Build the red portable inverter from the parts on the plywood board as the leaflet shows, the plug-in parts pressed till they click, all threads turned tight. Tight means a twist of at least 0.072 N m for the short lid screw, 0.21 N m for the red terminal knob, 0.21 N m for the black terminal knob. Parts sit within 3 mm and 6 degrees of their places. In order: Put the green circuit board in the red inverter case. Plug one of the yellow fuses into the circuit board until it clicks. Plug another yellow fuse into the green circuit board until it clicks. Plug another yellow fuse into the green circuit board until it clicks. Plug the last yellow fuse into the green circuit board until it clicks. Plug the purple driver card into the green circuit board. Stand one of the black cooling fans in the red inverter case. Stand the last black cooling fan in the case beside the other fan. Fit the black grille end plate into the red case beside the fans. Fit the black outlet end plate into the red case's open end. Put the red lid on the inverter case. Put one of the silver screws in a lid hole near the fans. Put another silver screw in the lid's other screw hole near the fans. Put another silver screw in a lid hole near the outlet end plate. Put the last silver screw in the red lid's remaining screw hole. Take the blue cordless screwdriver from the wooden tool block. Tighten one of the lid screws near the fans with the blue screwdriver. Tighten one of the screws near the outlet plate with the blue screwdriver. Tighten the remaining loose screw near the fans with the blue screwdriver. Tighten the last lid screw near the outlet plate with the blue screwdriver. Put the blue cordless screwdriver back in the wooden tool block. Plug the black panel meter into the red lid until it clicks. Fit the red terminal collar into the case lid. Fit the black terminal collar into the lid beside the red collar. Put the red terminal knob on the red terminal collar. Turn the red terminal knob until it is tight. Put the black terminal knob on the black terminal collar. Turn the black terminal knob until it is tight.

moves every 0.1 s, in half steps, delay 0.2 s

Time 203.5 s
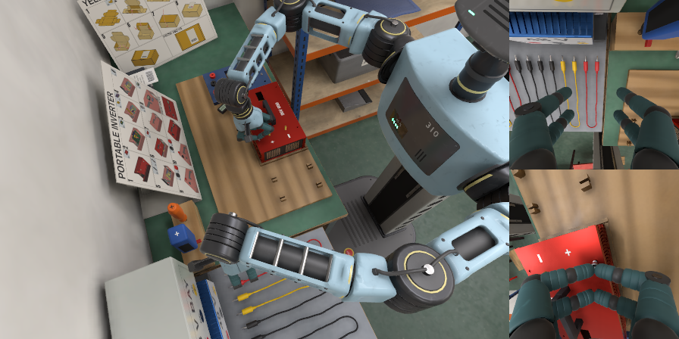C563 R491701381527596502404527491000t519493609i519508609m481506608r481494608e518639443 L480677280500600500465500594060t519538631i519462631m481462631r481537631e556628264

R502502501
hold
R502502501
hold
R504504499
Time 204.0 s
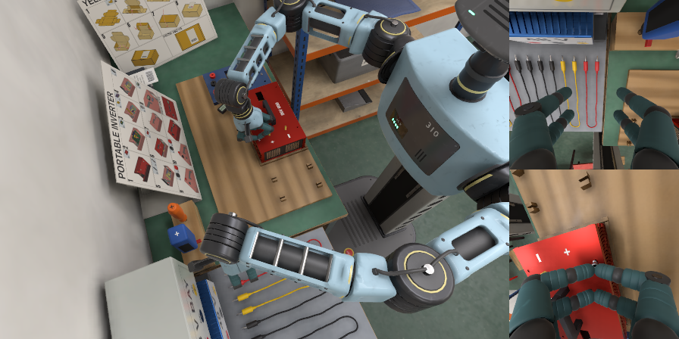C563 R491702381527596502404527491000t519493609i519508609m481506608r481494608e518639444 L480677280500600500465500594060t519538631i519462631m481462631r481537631e556628264

R504504499
hold
hold
hold
R502502500
